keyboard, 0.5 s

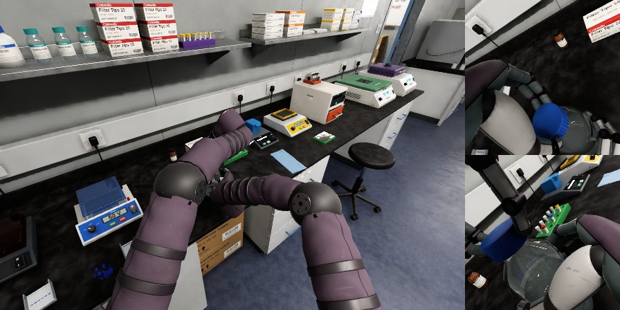R -99 632 729, -73 34 60, 63 0 77, 68, tips 16 -1 140, 21 81 141, 4 83 141, -12 85 136, -28 80 121. L -96 550 722, 0 100 0, 88 0 -47, 41, tips 15 -12 140, 24 -69 140, 7 -68 140, -9 -33 62, -22 -33 56. Camera 722, 0 58 82, 100 0 0

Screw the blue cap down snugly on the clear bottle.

R> x15 L> d1 f1 e47 x15 ring 0 -1 -4 little -1 -1 -2
